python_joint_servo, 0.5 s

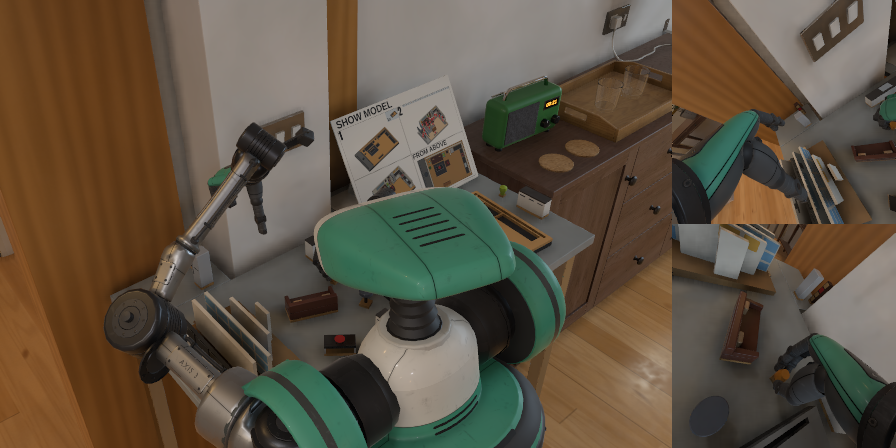R joints 35 43 -15 100 64 -77 -25, 545 -244 33, 0 0 -100, 70 71 0, 12, tips 15 33 124, 24 59 126, 6 61 125, -10 40 62, -21 39 57. L joints 103 15 -58 95 56 -111 64, 520 -11 325, 0 0 -100, -100 0 0, 96, tips 15 12 123, 24 -105 124, 6 -106 125, -10 -40 66, -21 -39 60. Torso joints 201. Base. Camera -402 514 1070, 63 -51 -59, -64 -77 -1
right.servo_j([0.615, 0.745, -0.269, 1.753, 1.125, -1.349, -0.429])
right.gripper.move(0.012)
right.move_thumb(0.015, 0.033, 0.124)
right.move_index(0.024, 0.059, 0.126)
right.move_middle(0.006, 0.061, 0.125)
right.move_ring(-0.010, 0.040, 0.062)
right.move_little(-0.021, 0.039, 0.057)
left.servo_j([1.793, 0.263, -1.016, 1.654, 0.985, -1.936, 1.112])
left.gripper.move(0.096)
left.move_thumb(0.015, 0.012, 0.123)
left.move_index(0.024, -0.105, 0.124)
left.move_middle(0.006, -0.106, 0.125)
left.move_ring(-0.010, -0.040, 0.066)
left.move_little(-0.021, -0.039, 0.060)
torso.move(0.201)
base.move(0.000, 0.000, 0.000)

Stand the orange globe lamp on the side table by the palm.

right.servo_j([0.747, 0.828, -0.266, 1.684, 1.084, -1.505, -0.321])
right.gripper.move(0.000)
right.move_thumb(0.017, 0.048, 0.119)
right.move_index(0.022, 0.050, 0.123)
right.move_middle(0.006, 0.054, 0.123)
right.move_ring(-0.010, 0.040, 0.059)
right.move_little(-0.021, 0.040, 0.053)
left.move_index(0.024, -0.106, 0.124)
left.move_middle(0.005, -0.106, 0.125)
left.move_little(-0.021, -0.039, 0.059)
